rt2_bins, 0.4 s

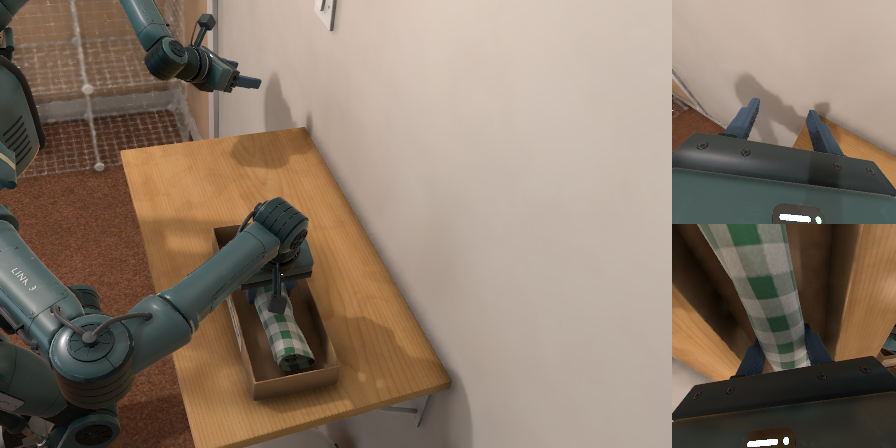R 465 -302 33, 4 26 -96, -100 3 -3, 48. L 558 212 123, 80 38 -46, 41 -91 -4, 66. Base. Camera 219 -1007 879, 33 66 -67, 93 -35 11

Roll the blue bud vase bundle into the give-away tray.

0 127 128 123 127 133 128 186 128 128 128 128 128 128 102 128 128 128
